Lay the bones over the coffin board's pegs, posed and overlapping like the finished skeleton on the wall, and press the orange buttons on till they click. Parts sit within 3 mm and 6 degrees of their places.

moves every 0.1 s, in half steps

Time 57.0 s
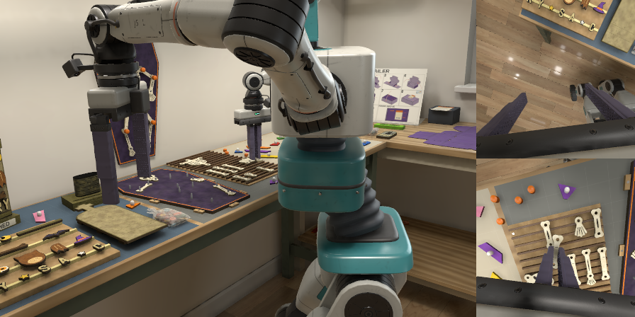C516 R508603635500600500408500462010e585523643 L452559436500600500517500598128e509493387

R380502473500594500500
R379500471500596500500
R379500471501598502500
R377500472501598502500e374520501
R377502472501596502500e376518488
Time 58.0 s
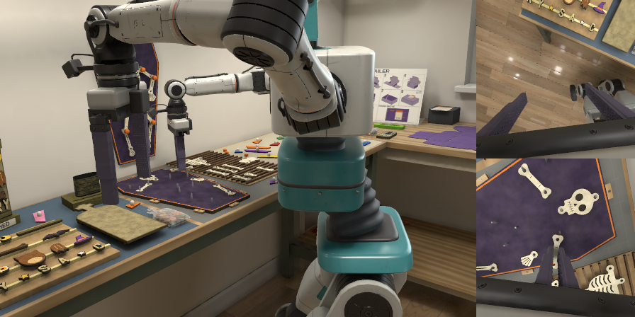C516 R447606621501600500470501595010e521536640 L452559436500600500517500598128e509493387

R478510496501520502500e484506490
Re497500499
hold
hold
hold
hold
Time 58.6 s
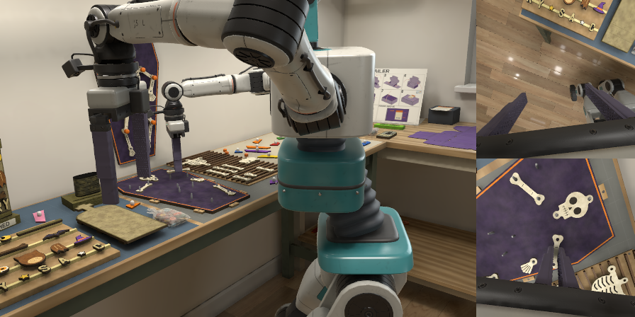C516 R446607621500600500474500597010e518536639 L452558436500600500517500598128e509493387

R500504500500498500500
R500508500
R500512500
R500514500
R500514500
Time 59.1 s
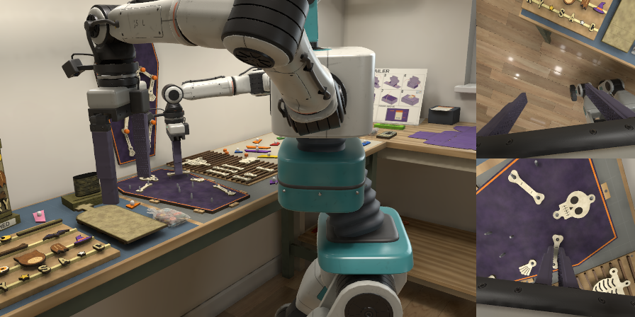C516 R446609621501600500473500596010e518537639 L452559436500600500517500598128e509493387

R500514500
R500514500
R500512500
R500508500
hold
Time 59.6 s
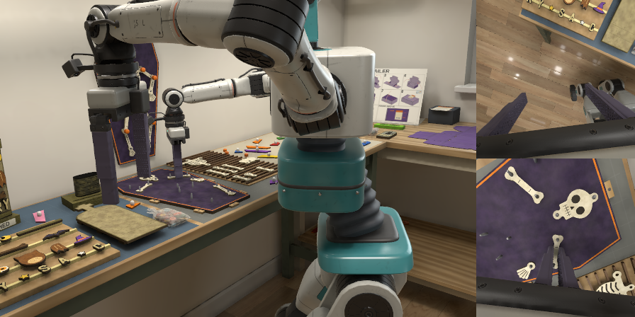C516 R446612621500600500473500596010e518538638 L452559436500600500517500598128e509493387

hold
R500500500500500500510
R500500500500500500508
hold
hold
R500494500
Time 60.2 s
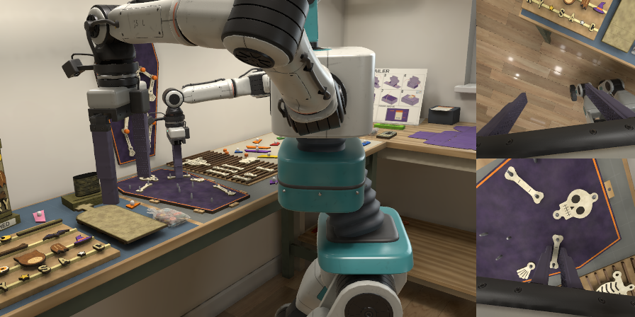C516 R446612621500600500473500596018e518538638 L452559436500600500517500598128e509493387

R500480500
R505464504500494500500
R515456510500484500500
R535462524500464500500
R559480544500438500500
